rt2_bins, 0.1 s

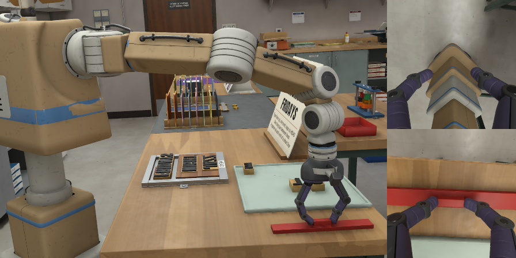R 245 -702 26, 0 -1 -100, -62 79 -1, 36, tips 0 -27 145, 0 25 146. L 299 298 117, 0 1 -100, 71 -70 0, 56, tips 0 37 146, 0 -36 147. Base. Camera -591 -1007 467, 76 60 -25, 61 -79 -6

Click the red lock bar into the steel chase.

0 128 128 128 128 128 128 218 128 128 128 128 128 128 128 128 128 128 128 128 142 128 128 128 128 128 128 128 128 128
